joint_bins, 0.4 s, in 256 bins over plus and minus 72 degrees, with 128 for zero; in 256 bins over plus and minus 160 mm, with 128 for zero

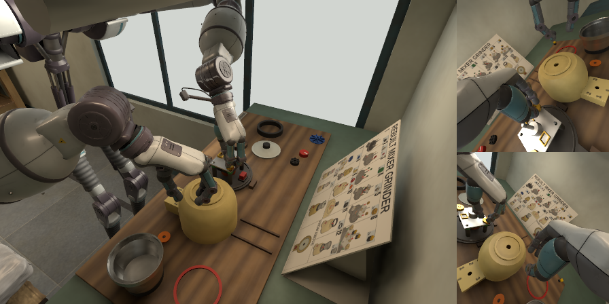R joints 66 46 -40 104 59 -75 10, 745 -216 196, 0 1 -100, 86 51 1, 27, tips 22 34 153, 33 82 155, 9 82 155. L joints 116 33 -117 105 57 -43 60, 723 8 129, 0 1 -100, -87 50 1, 8, tips 21 -44 154, 34 -71 155, 10 -74 157. Torso joints 518. Base. Camera 1026 -508 629, -40 67 -62, 87 50 -2

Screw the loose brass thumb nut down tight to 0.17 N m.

128 128 128 128 128 128 128 60 128 128 128 128 128 128 128 128 128 123 117 135 128 119 79 193 13 129 127 127 128 128 128 127 132 126 129 128 128 128
